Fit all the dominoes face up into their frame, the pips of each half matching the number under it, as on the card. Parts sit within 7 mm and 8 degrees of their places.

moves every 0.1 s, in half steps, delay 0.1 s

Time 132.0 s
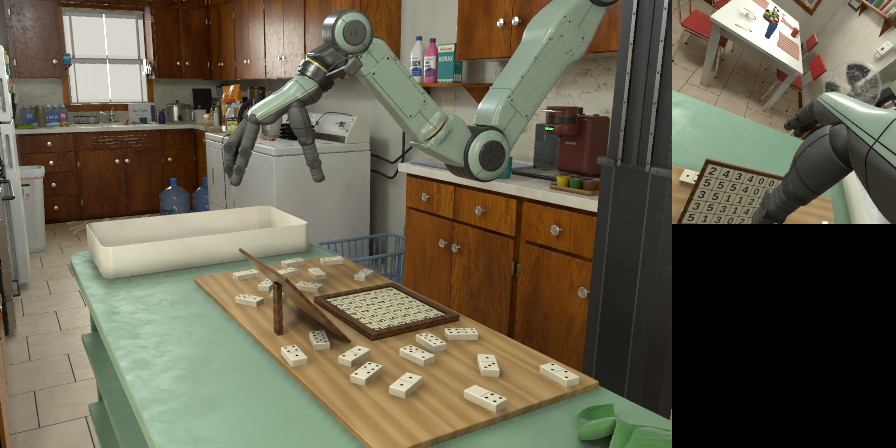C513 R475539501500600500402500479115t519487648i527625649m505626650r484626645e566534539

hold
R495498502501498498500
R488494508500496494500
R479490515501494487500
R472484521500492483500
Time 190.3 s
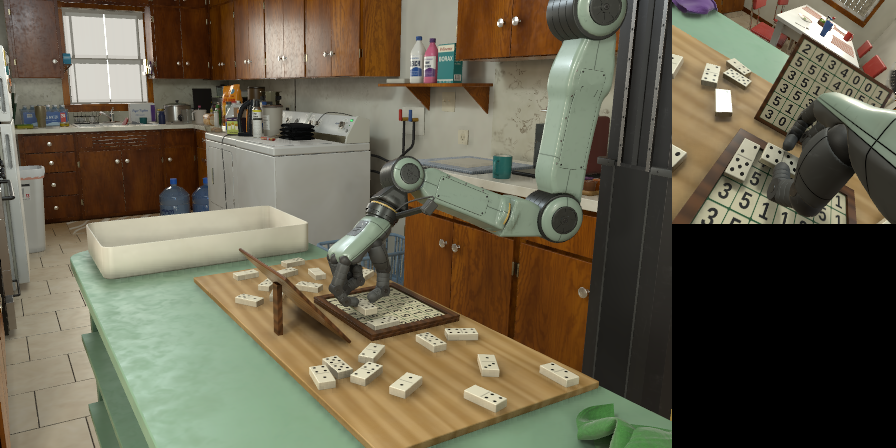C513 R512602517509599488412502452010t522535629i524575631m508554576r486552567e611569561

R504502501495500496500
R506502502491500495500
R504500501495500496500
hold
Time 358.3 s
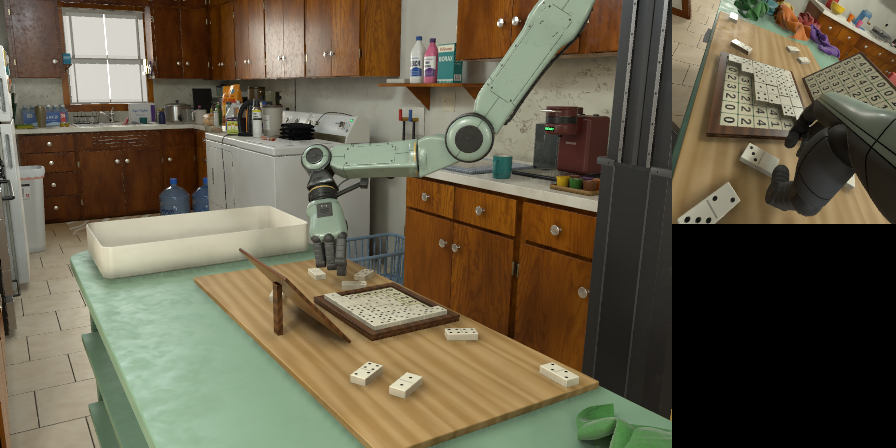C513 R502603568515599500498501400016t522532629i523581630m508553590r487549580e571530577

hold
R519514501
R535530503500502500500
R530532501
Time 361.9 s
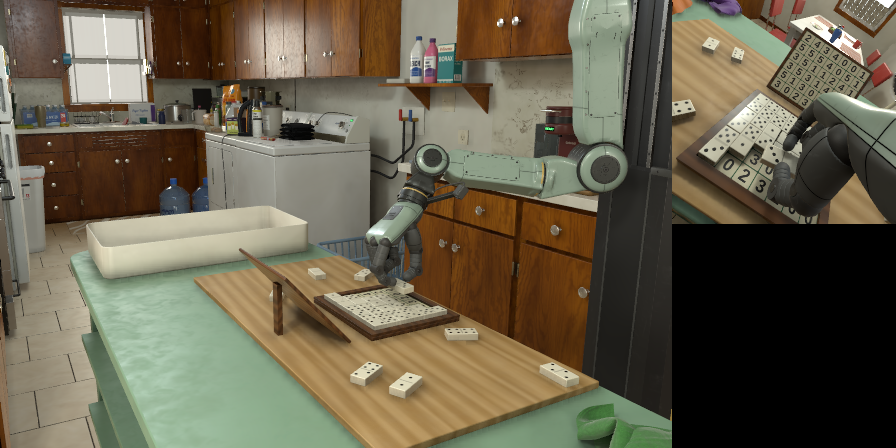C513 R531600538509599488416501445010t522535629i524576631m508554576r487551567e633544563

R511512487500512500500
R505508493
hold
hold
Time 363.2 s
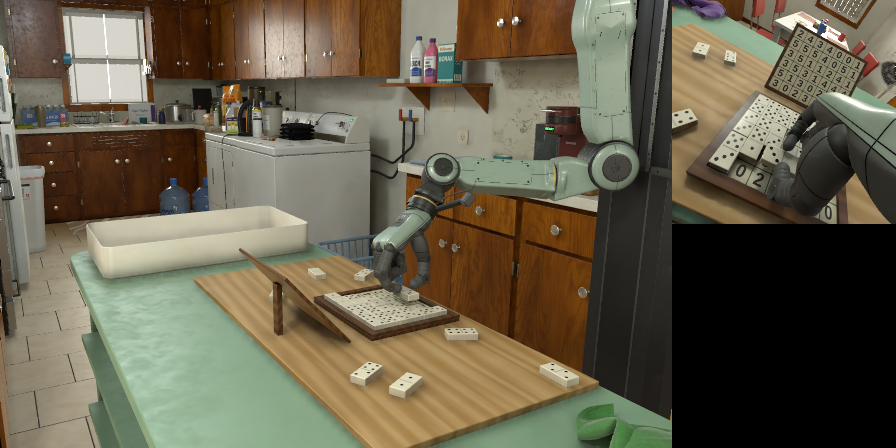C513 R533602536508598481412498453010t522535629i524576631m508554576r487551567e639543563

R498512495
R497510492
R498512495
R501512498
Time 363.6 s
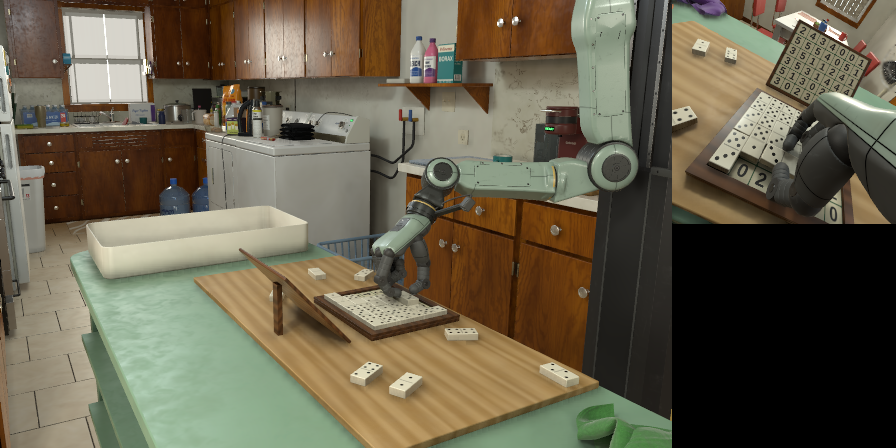C513 R533605535508598481412498453011t523535629i524575630m508554576r487551567e638543563

R500508500
Ri501497498
R500498500t500501500i500499500
R502494501t500499500i500501500
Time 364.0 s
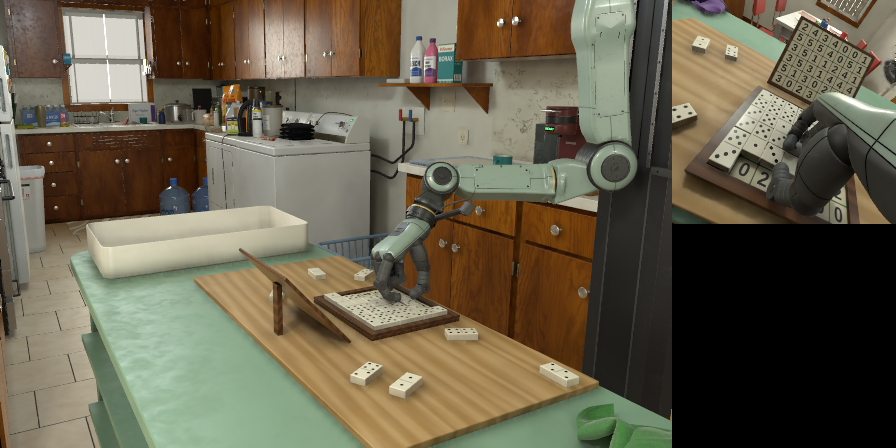C513 R533607535508598481412498453011t523535629i524575630m508554576r487551567e638543563

R502488501
R500484500t500498500i500502500
Rt500496500i499505500m500499506r500498505
R500496500t499497500i499505500m500499507r500499506
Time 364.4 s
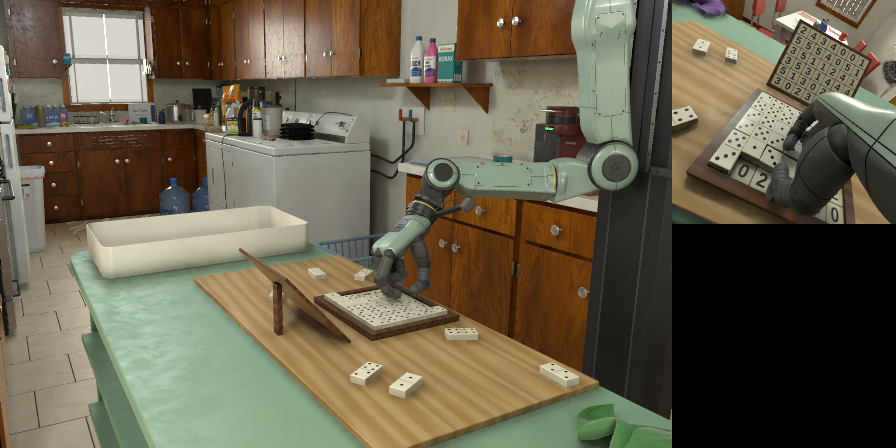C513 R533604535508598481412498453012t523534629i524576630m508554576r487551567e638543563

Rt499499500m500500507r500499506
Rt499501499m500500507r500499507
Rm500499506
R501494496500498500500m500499505r500499505
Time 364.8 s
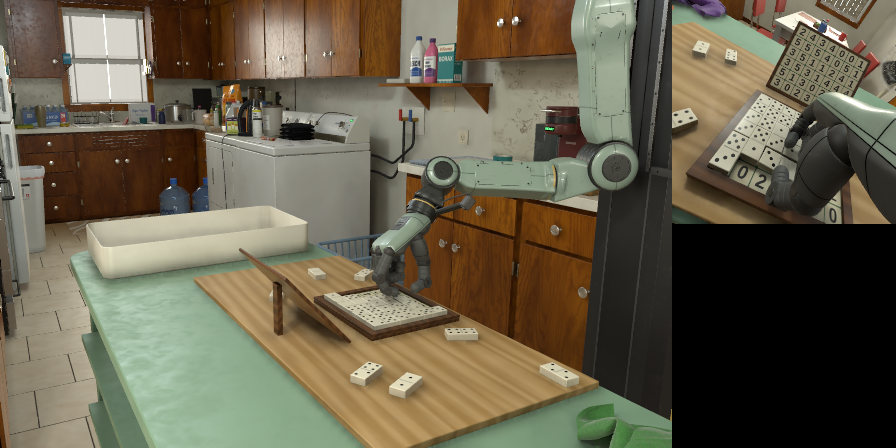C513 R533604535508598481412498453016t522531629i523581631m508553584r487550575e638543563

R504490491500492500500
R507490483500486500500
R509492478502480501500
R511494472502474501500
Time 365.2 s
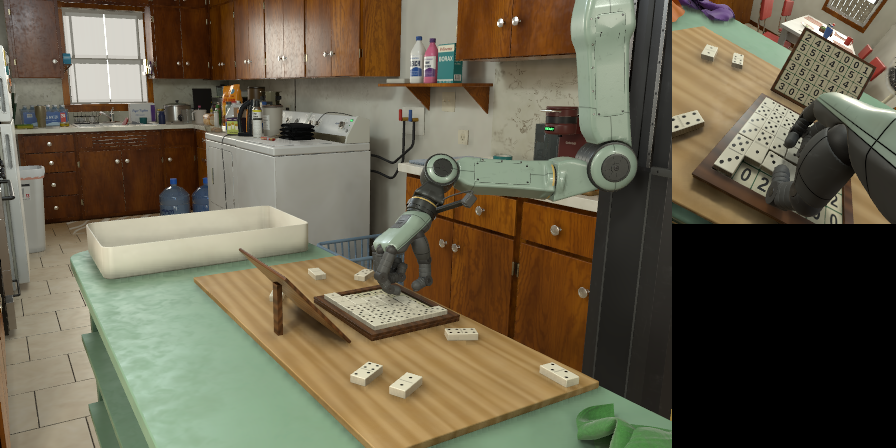C513 R534602533509598482415498448015t522532628i523581631m508552589r487549580e638543564

R512494468500470500500
R514494465500468500500
R514496463502466501500
R514498463502466501500
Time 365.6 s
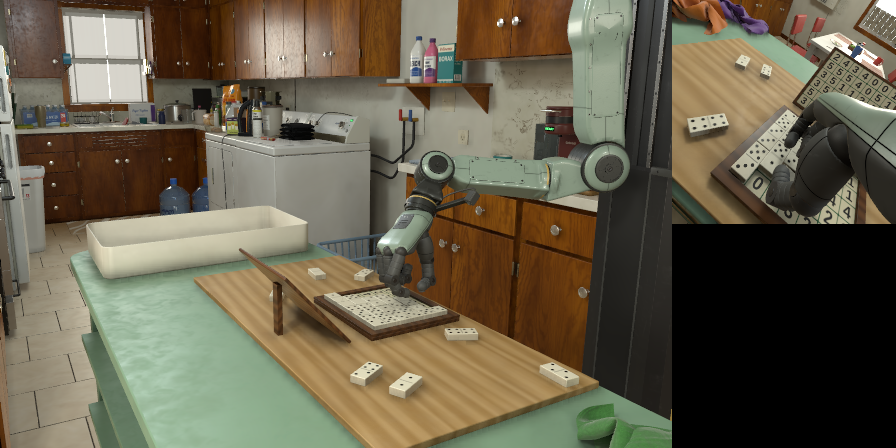C513 R537601526512598486428499430015t522532628i523581631m508552589r487549580e634544564

R514498463500466500500
R514498463501466498500
R516500463501466498500
R517500462500466500500
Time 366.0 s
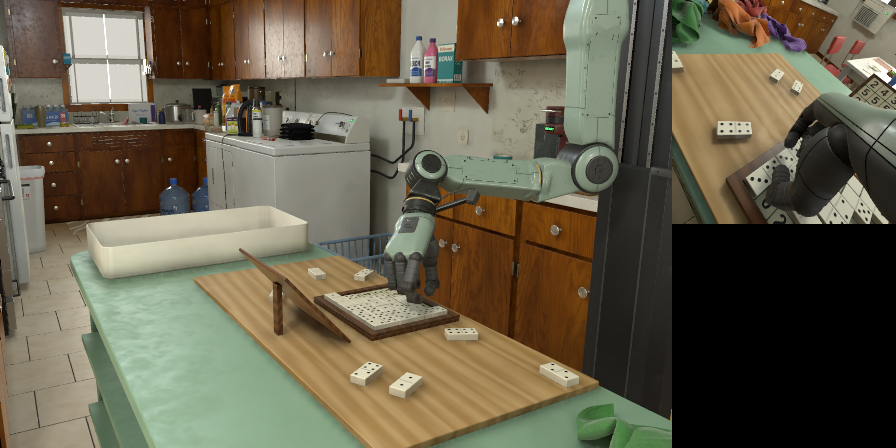C513 R540601518515599491449500414015t522532628i523581631m508552589r487549580e628544565

R514500463499468502500
R516502463500468500500
R516502463500468500500
R514504465500470500500
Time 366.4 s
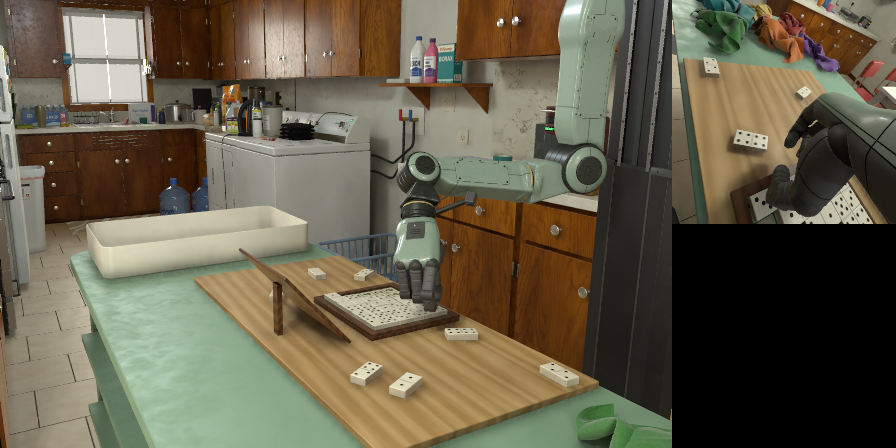C513 R544601509516599496473500404015t522532628i523581631m508552589r487549580e621544564

R512504470500472500500
R511504476500476500500
R510504480499482502500
R508504484499486502500
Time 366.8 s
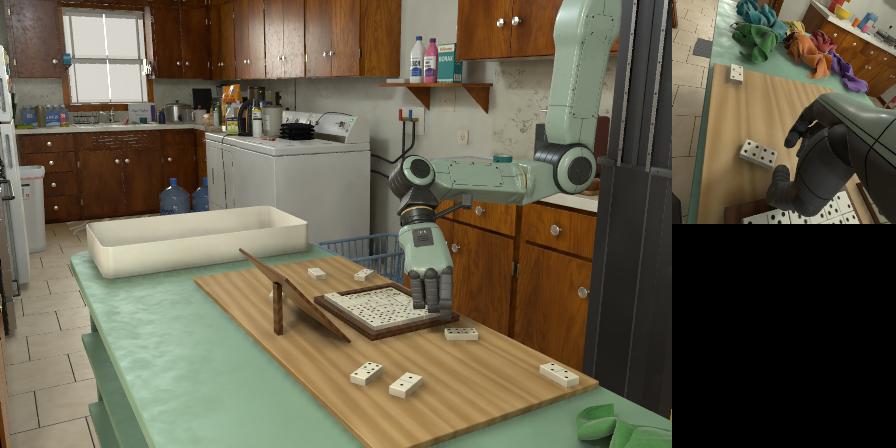C513 R547602503516599500495501400015t522532628i523581631m508552589r487549580e616544562

R505504487500490500500
hold
R501500498500498500500
hold
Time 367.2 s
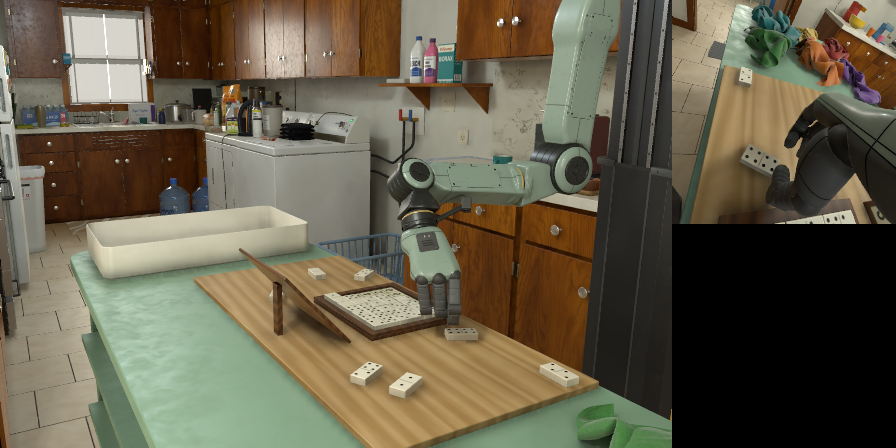C513 R548603500515599501503501400015t522532628i523581631m508552589r487549580e614544561

hold
R518516505
R534530507
R528530505
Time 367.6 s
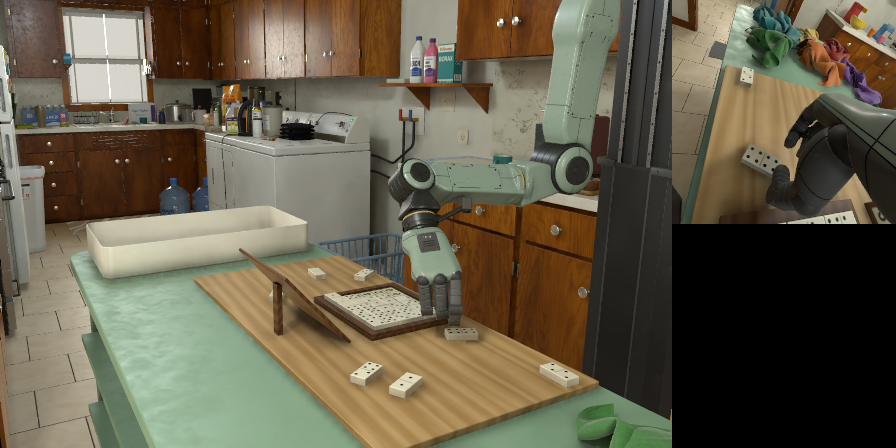C513 R550604500515599501503501400015t522532628i523581631m508552589r487549580e615544561

R514524501
R506514500
hold
hold
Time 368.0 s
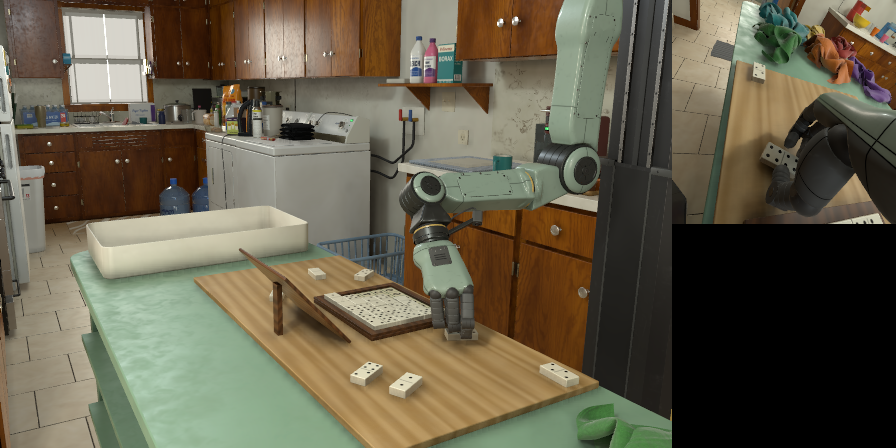C513 R554609501515599501503501400015t522532628i523581631m508552589r487549580e618544562

R500500500t500501500i500498500
Rt500505500i500495500
hold
Ri501495500
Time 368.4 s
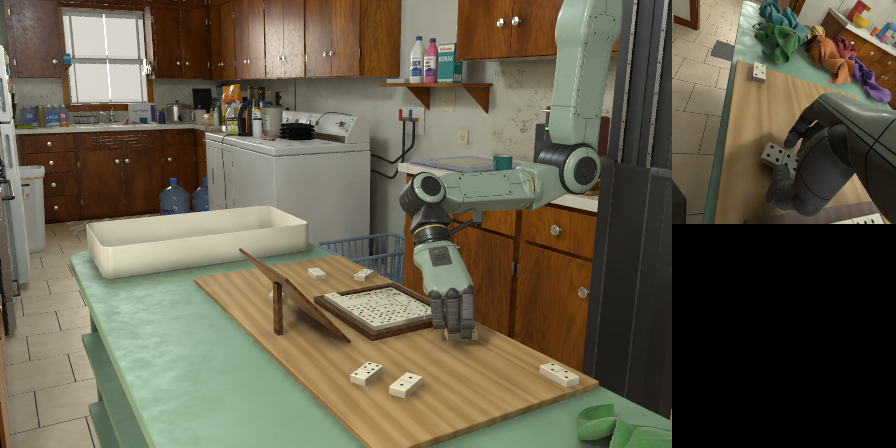C513 R554609501515599501503501400013t522533628i523579631m508552589r487549580e618544562

Ri501495500
Rt500498499i500498499
Rt500501499i500497498m500500497r500500497
Rt501503498m500500496r500500496
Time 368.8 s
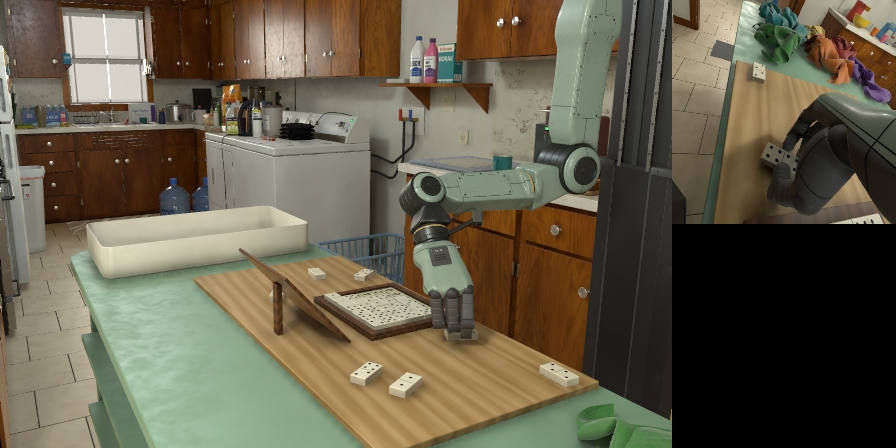C513 R554609501515599501503501400010t522535629i524575631m508552589r487549580e618544562

R500498500t501505499i501496499
R499486502m500500496r500500497
R496472505500498500500i501495498m500500496r500500497
R484468519499492502500i501495498m500500496r500500497
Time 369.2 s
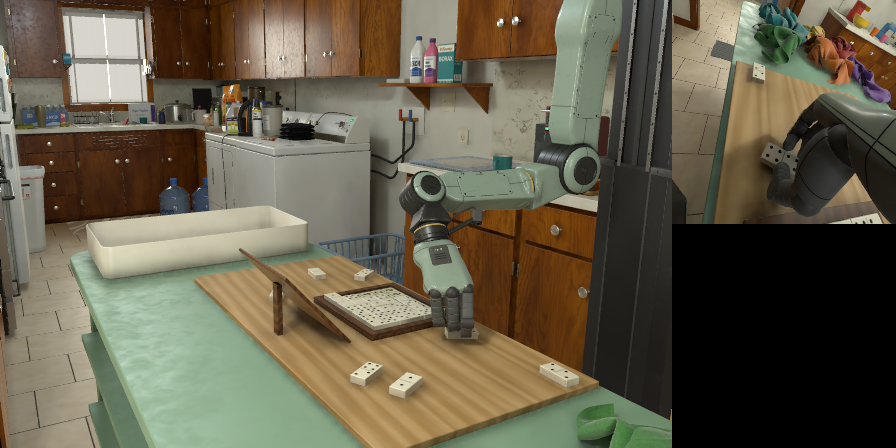C513 R554608501515599501503501400009t523535629i524575631m508552585r487549576e619544562

R467472534500488504500m500500496r500500497
R452482552503484503500m500500496r500501497
R440490565504478501500
R436494572505476498500t500505498m500501497r500501497
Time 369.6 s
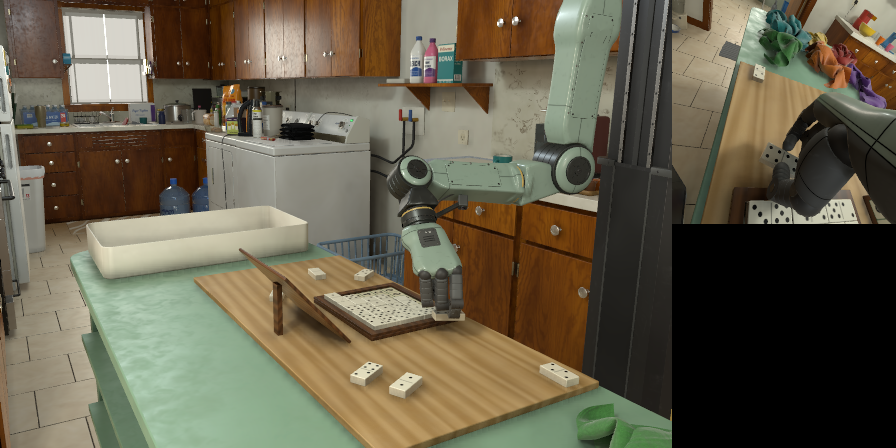C513 R547602508512599503512501401009t523535629i524575631m508553579r487549572e614544561

R434494575508478497500
R434494577508478497500
R436496576506478496500m500501499r500501498
R440498571504478495500
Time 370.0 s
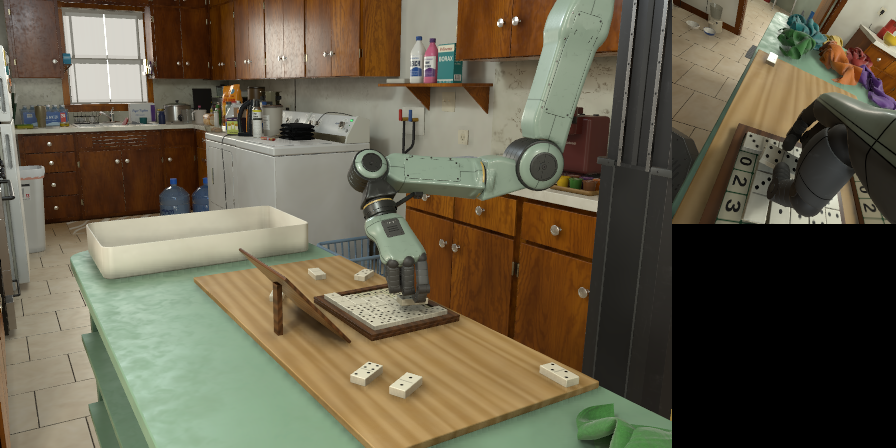C513 R533601525513599508529504404010t523535629i524575631m508554576r487550569e597541560

R447500565501480496500
R453502555498484499500
R461506545496486500500
R470504533496488500500
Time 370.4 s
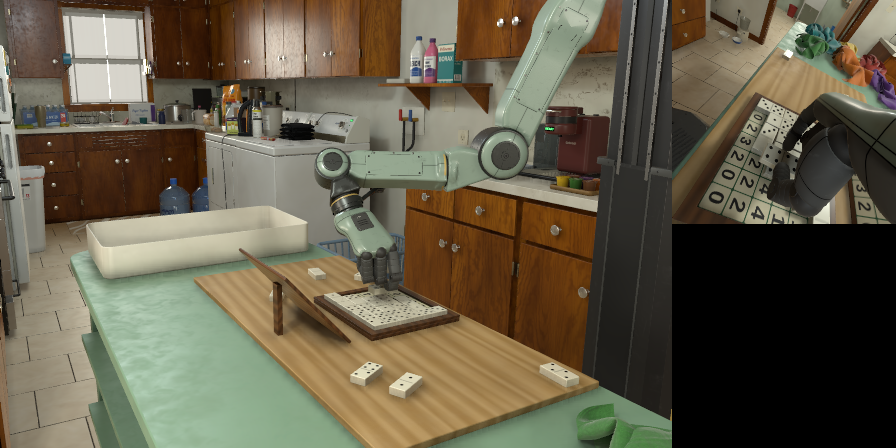C513 R521601540514599510543503410010t522535629i524575631m508554576r487551567e581536562

R479502522497492501500
R487502510499496502500
hold
hold
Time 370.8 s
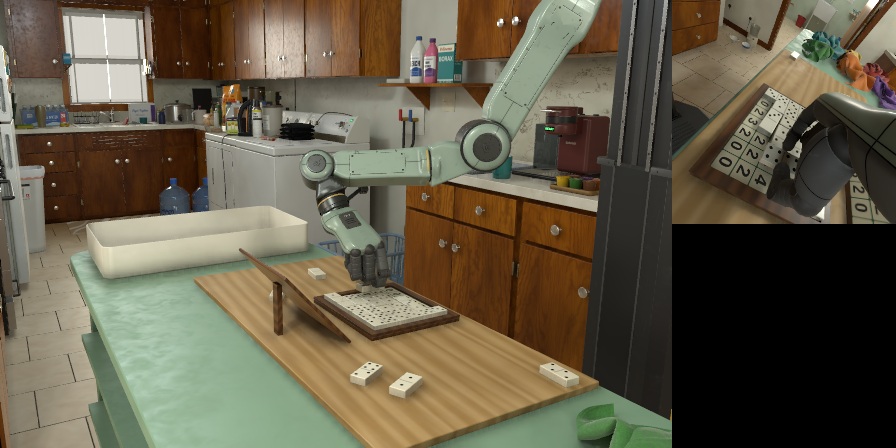C513 R516602545513599507548500412010t522535629i524575631m508554576r487551567e574533564

hold
R500500500503500497500
R498502499506502496500
R496508499505502498500
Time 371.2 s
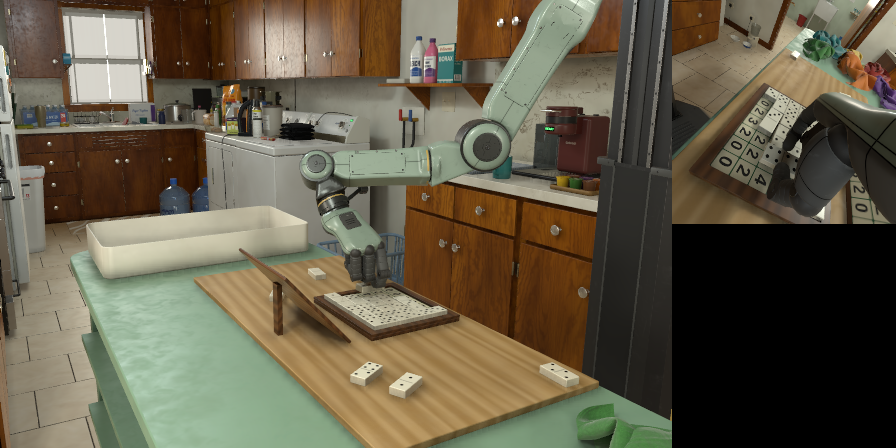C513 R516602545514599509548501412010t522535629i524575631m508554576r487551567e574533564

R499516497
R500514494
R499508491
R498508493
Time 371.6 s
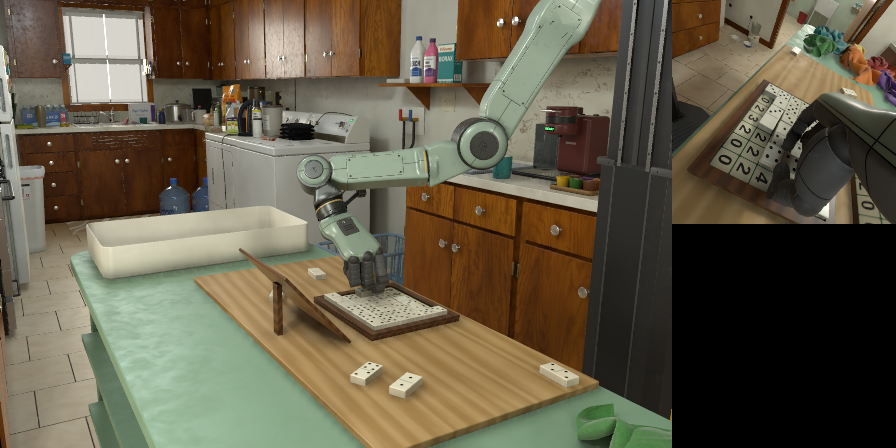C513 R516605544515598511548503412010t522535629i524575631m508554576r487551567e572532563

R500508496
hold
Rt500504498i500496498r500501500
R500498500t500501499i500499499r500501500
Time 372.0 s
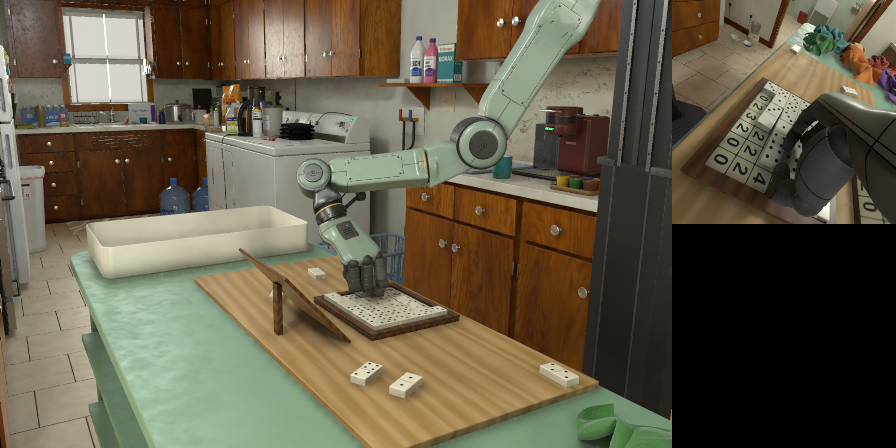C513 R515606543515598511548503412010t522535629i524575631m508554576r487551567e572531563

R500496500t500499500i500501500r500499500
R500488500r500499500
R500484500t500498500i500501500
R500488500t500496500i499505500m500499505r500499504
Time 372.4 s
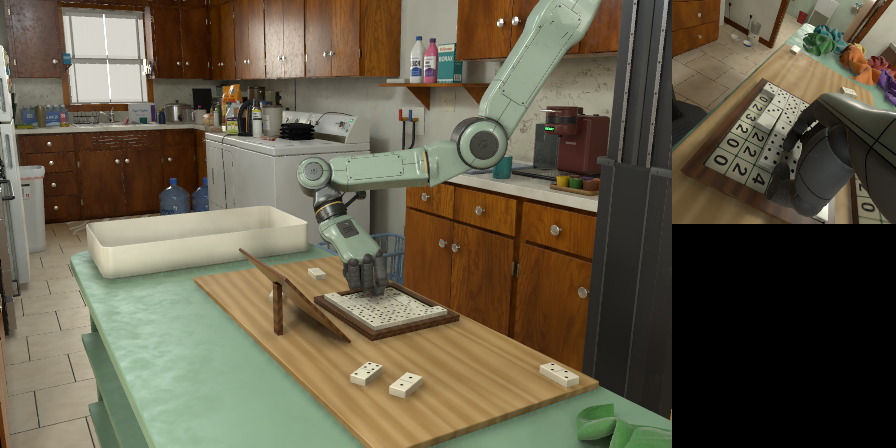C513 R515605543515598511548503412011t522535629i524576631m508554576r487551567e572532563

Rm500498509r500498507
R500500500t500499500m500498509r500498509
Rm500500507r500499507
R501500498m500500505r500500505
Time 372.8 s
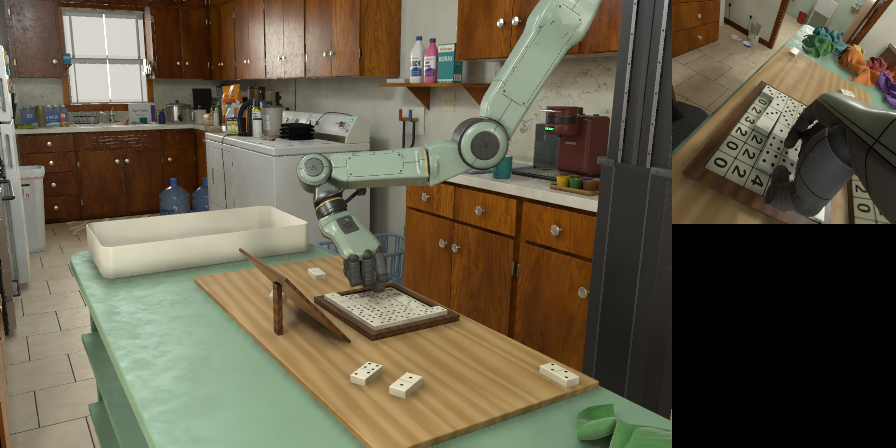C513 R516603543515598511548503412016t522531629i523580631m508552584r487548574e572532563

R505494491500504500500r500500503
R513488484500510500500m499500502
R524488477500516500500r500500501
R533490470500522500500m500500501
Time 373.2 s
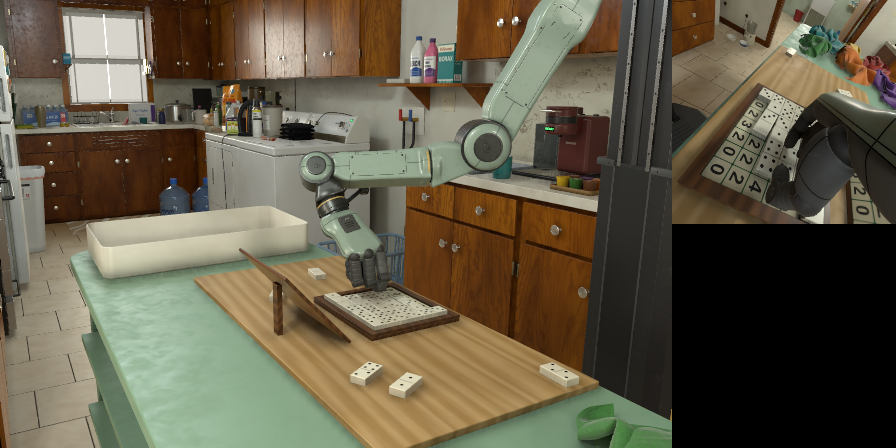C513 R517602541515598510544503410015t522532629i523581631m508552589r487548579e575533563

R540492462502526501500
R547492456502532501500
R550492449499534502500
R551494445499534502500
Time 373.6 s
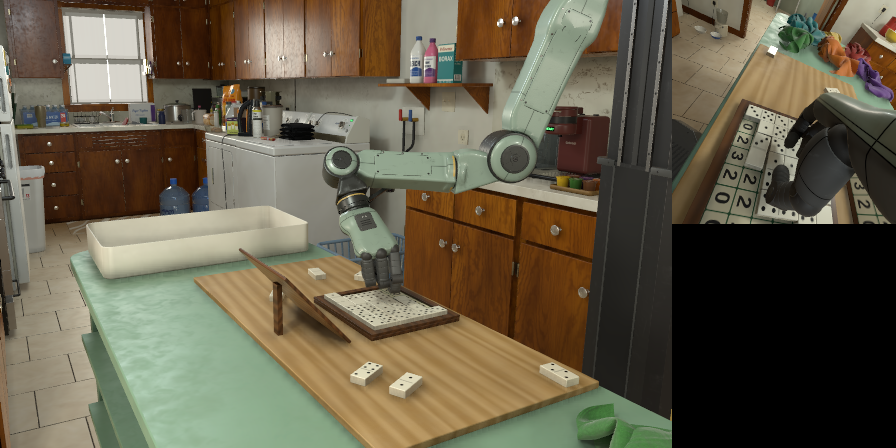C513 R526600533516598509525504403015t522532629i523581631m508552589r487548579e589539562

R551496440499536502500
R550498438499536502500
R549500433499536502500
R548502431499536502500
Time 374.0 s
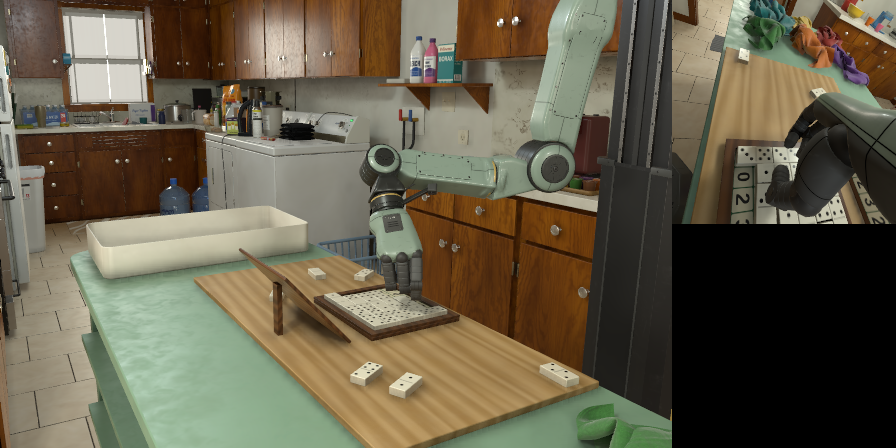C513 R537599520516599505498505400015t522532629i523581631m508552589r487548579e608543561

R548502431497536503500
R548502431497536503500
R548504431499536504500
R546506430499534504500
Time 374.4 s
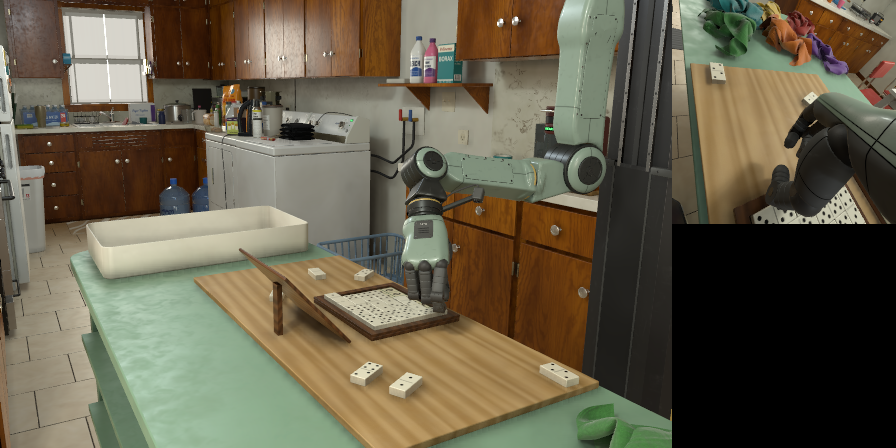C513 R548599504516599500470505405015t522532629i523581631m508552589r487548579e624544564

R545506434497534503500
R545506438497534501500
R544506442499532502500
R543506446499530502500
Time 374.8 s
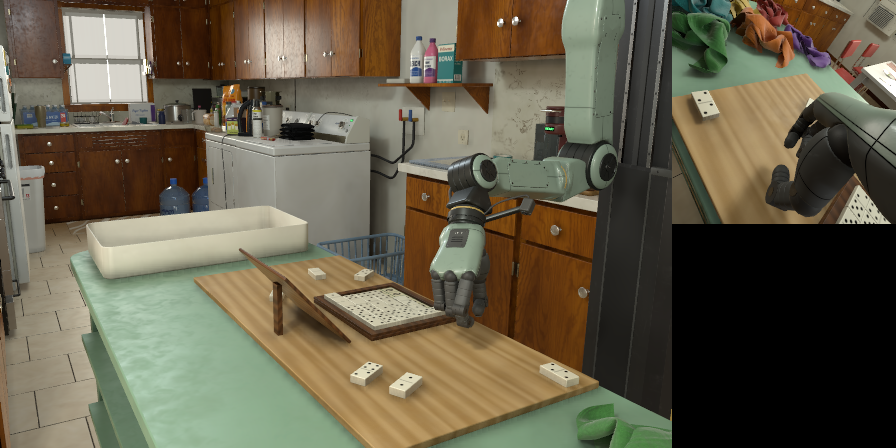C513 R558600489513599496446504416015t522532629i523581631m508552589r487548579e631544571

R542506452497530501500
R542504454496530500500
R543504456496530500500
R544504459497530501500
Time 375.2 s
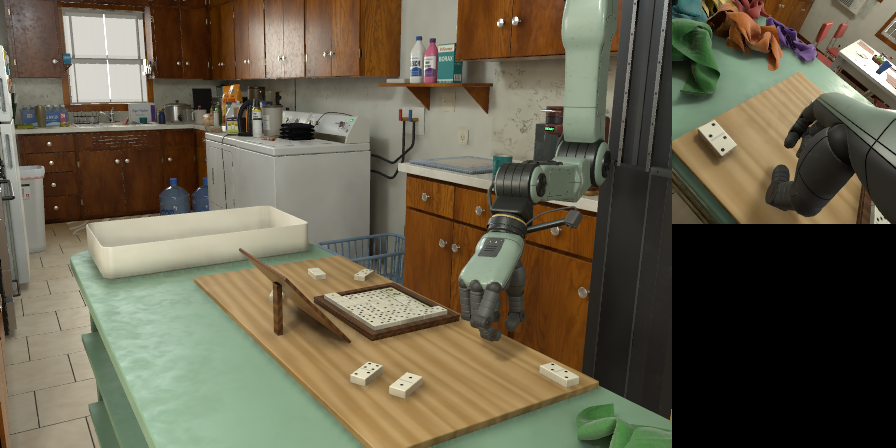C513 R567601478511599492428502431015t522532629i523581631m508552589r487548579e630543576

R544502464498528499500
R539502472496524499500
R531504480496522499500
R526504489498516499500
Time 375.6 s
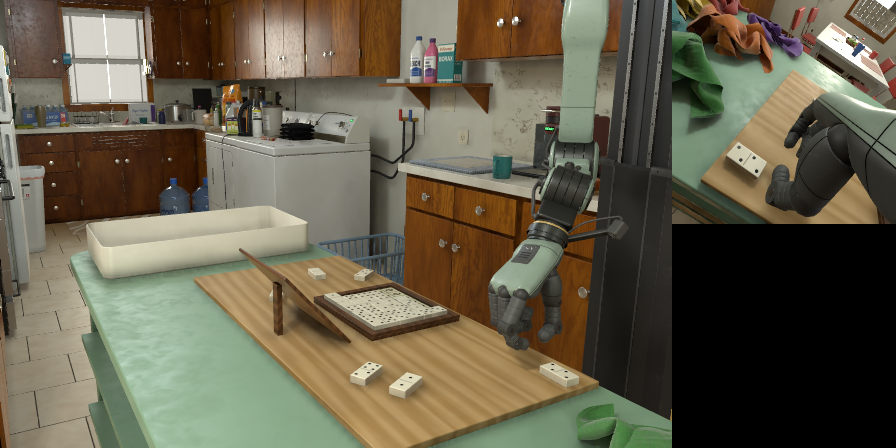C513 R577602470508599488415501447015t522532629i523581631m508552589r487548579e626543576

R519502495498512499500
R509502499
hold
R500500500
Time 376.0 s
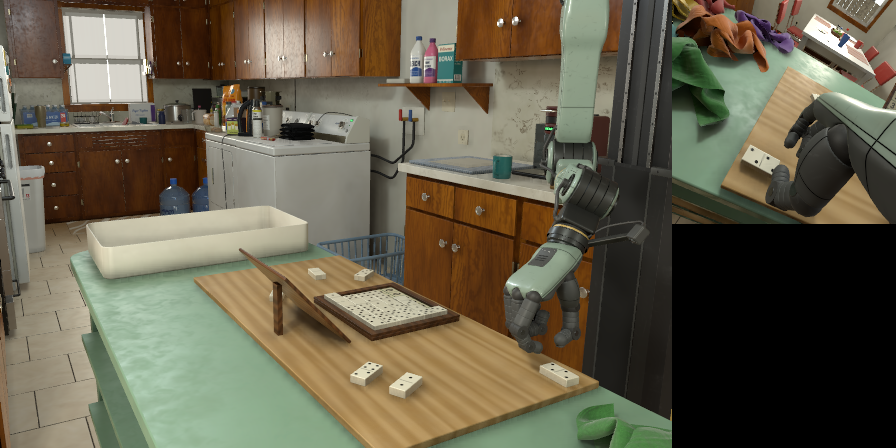C513 R581602468507599486410500456015t522532629i523581631m508552589r487548579e625544576

hold
R503502499
R510516487503500499500
R516532474
R513532477
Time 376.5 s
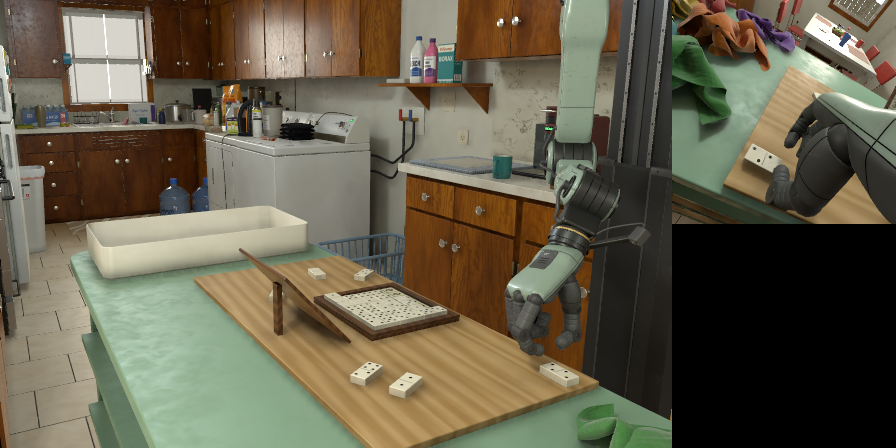C513 R582604467508599487410501456015t522532629i523581631m508552589r487548579e624544575

R508524486
R502512494
hold
R499500502
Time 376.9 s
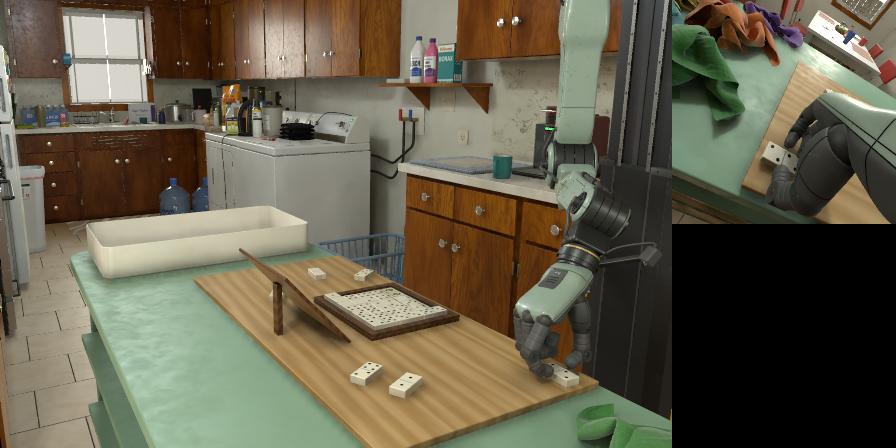C513 R584609463508599488410501456015t522532629i523581631m508552589r487548579e623544571

Rt500502500i500498500
Rt500505500i501494500
hold
Ri501494500
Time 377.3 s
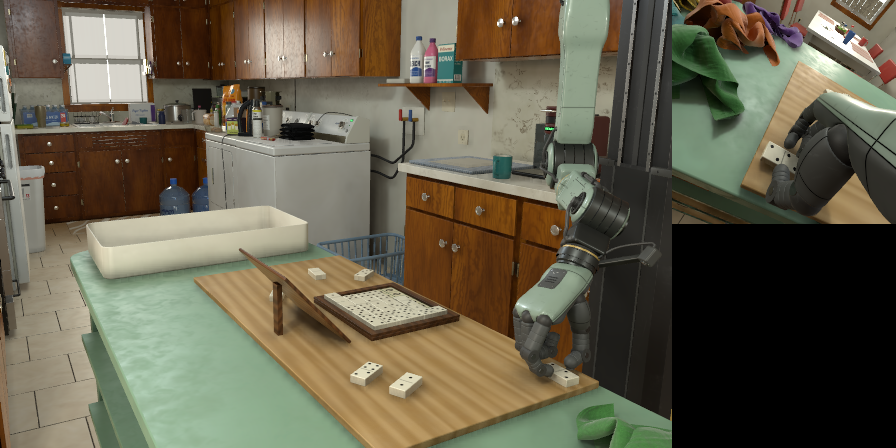C513 R584609463508599487410501456013t522534629i523579631m508552589r487548579e623544571

Rt500497500i500499500
Rt500500499i500497498m500500499r500500499
Rt500503498i500496497m500500496r500500496
Ri501495498
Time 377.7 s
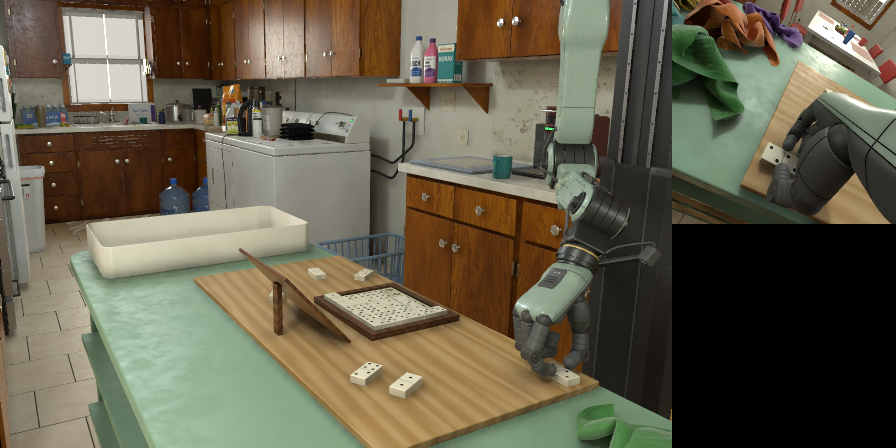C513 R584609463508599487410501456010t522534629i524575631m508552589r487548579e623544571

R500498500m500500496r500500496
R500486500t500504498m500500496r500500497
R497472503501498498500m500500496r500500497
R485466518503498497500m500500496r500501497
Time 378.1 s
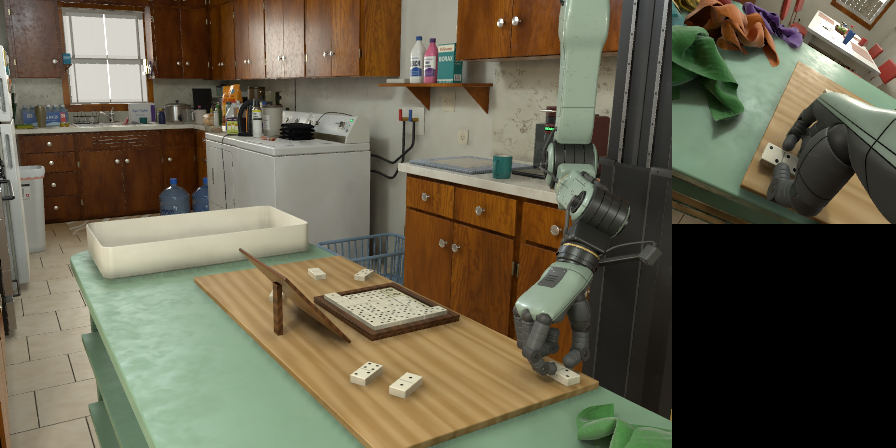C513 R584608463508599487410501456010t522535629i524575631m508552584r487548574e623544572

R472468539506498496500m500500496r500501497
R460476558507496492500
R450486568510494491500m500500497r500501497
R443492574512494492500
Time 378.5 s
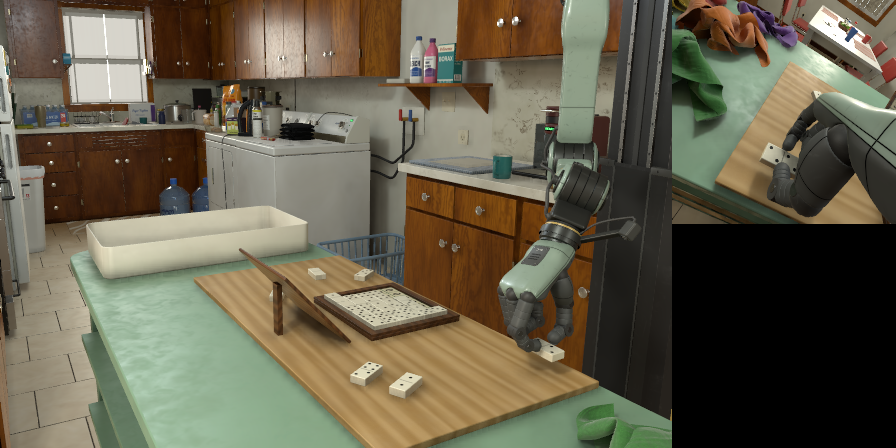C513 R578602471512599491411507454009t522535629i524575631m508552579r487549571e626544575

R442496578514492492500m500501498r500501498
R441500580515490495500
R441500580514490497500m500501498r500501499
R441500580511490498500
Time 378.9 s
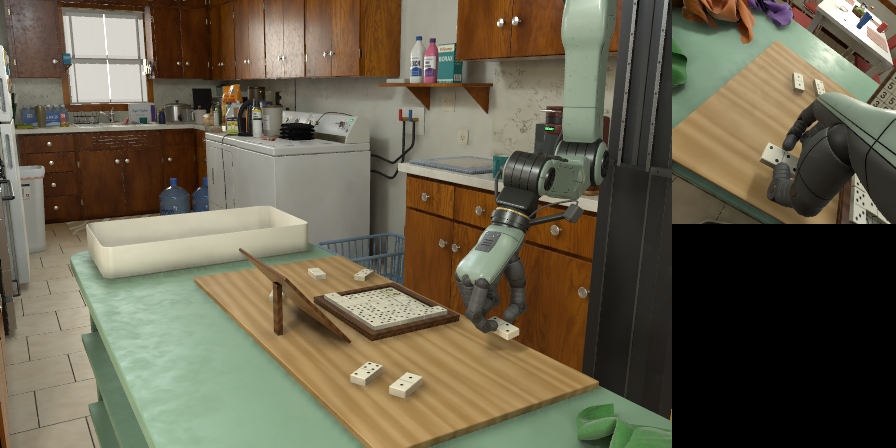C513 R565600489518598501415516449010t522535629i524575631m508553577r487551568e631543576

R441500580509488499500
R441500580507490503500
R443502581505492504500
R447502580500494504500
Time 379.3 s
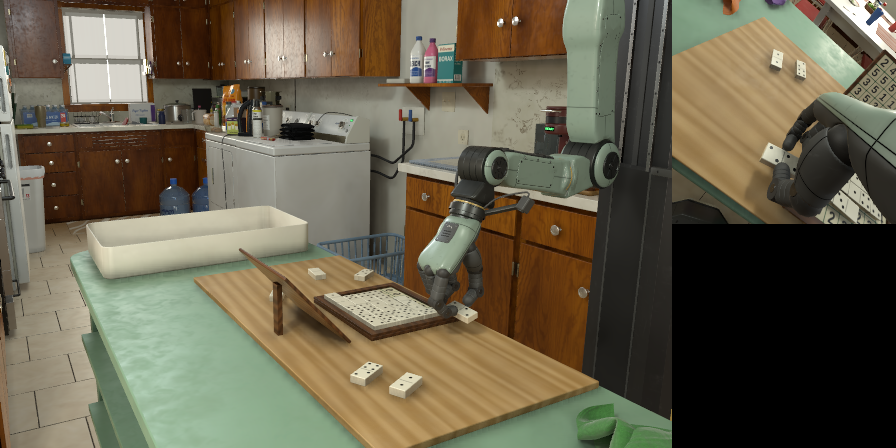C513 R552600507519598509420520444010t522535629i524575631m508554575r487551568e634543572

R449502577496496505500
R451502575493502506500
R451502575491506507500
R454502574489508506500
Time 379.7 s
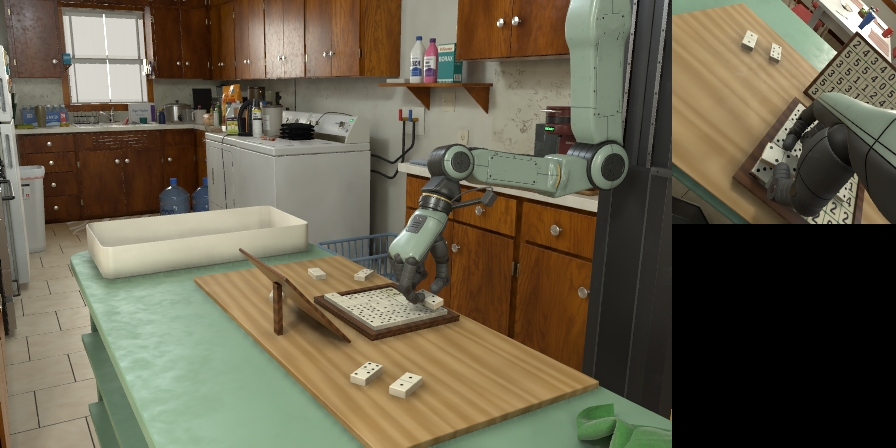C513 R541601525516599506421516441010t522535629i524575631m508554575r487551568e635543568

R457500573489510506500
R461502566490510505500
R467502556490510505500
R474502544490510505500
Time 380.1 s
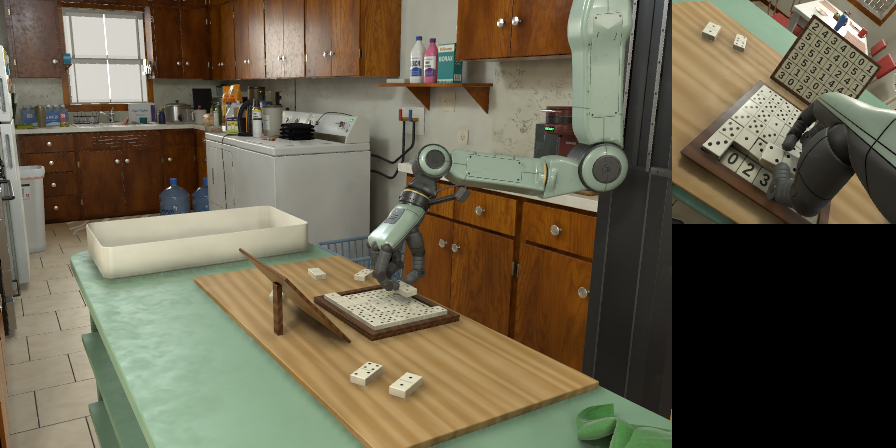C513 R531601540512599495416507446010t522535629i524575631m508554575r487551568e633544563

R481504531492510503500
R488504519
R495502509500502500500
hold
